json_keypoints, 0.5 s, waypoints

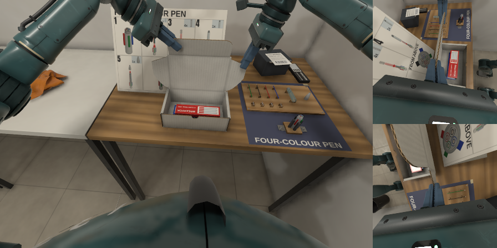R 602 -133 935, 1 28 -96, 100 0 1, 2. L 592 74 989, 21 -70 -68, -96 0 -29, 2. Base. Camera 107 6 1200, 66 5 -75, 8 -100 0
{"right": {"points": [600.6, -165.9, 1050.7, 590.7, -132.5, 935.4, 612.7, -132.6, 935.5]}, "left": {"points": [567.7, 158.1, 1070.8, 581.9, 73.8, 986.0, 603.0, 73.7, 992.5]}, "base": [0.0, 0.0, 0.000]}

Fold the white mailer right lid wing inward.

{"right": {"points": [600.4, -165.6, 1050.8, 589.9, -132.2, 935.4, 613.3, -132.3, 935.6]}, "left": {"points": [508.9, 157.7, 1026.7, 570.5, 73.8, 965.8, 584.9, 73.5, 985.6]}, "base": [0.2, 0.1, 0.000]}
